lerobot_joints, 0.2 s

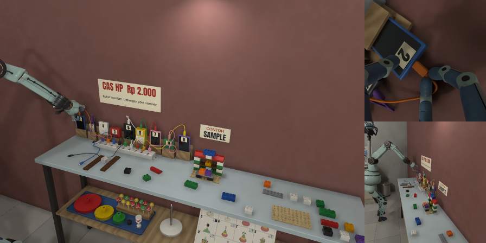R joints 36 34 95 98 34 -119, 621 -312 188, 82 2 -57, 57 0 82, 31, tips 0 -51 146, 11 8 145, -5 4 138. Torso joints 282. Base. Camera -873 -1182 829, 91 12 -39, 14 -99 4
{"j1.pos": 36.4, "j2.pos": 34.4, "j3.pos": 94.5, "j4.pos": 98.5, "j5.pos": 33.5, "j6.pos": -119.3, "grip.pos": 22, "thumb_x.pos": 0.0, "thumb_y.pos": -50.5, "thumb_z.pos": 146.5, "index_x.pos": 11.3, "index_y.pos": 8.2, "index_z.pos": 144.6, "middle_x.pos": -4.7, "middle_y.pos": 4.1, "middle_z.pos": 138.2, "t1.pos": 281.7, "forward.pos": 0.0, "left.pos": 0.0, "turn_left.pos": 0.0}

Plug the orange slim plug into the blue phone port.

{"j1.pos": 36.3, "j2.pos": 34.5, "j3.pos": 94.3, "j4.pos": 97.6, "j5.pos": 33.4, "j6.pos": -118.3, "grip.pos": 11, "thumb_x.pos": 0.0, "thumb_y.pos": -50.1, "thumb_z.pos": 147.1, "index_x.pos": 2.0, "index_y.pos": 1.5, "index_z.pos": 139.5, "middle_x.pos": 3.8, "middle_y.pos": -2.3, "middle_z.pos": 132.4, "t1.pos": 281.3, "forward.pos": 0.0, "left.pos": 0.0, "turn_left.pos": 0.0}
